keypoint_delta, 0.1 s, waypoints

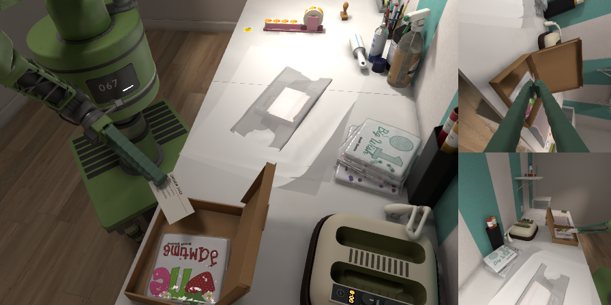R -259 716 553, 70 50 -51, 40 -87 -30, 0. Camera 886, -7 75 66, 100 9 0

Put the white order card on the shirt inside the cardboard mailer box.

R516501490489498483487498482
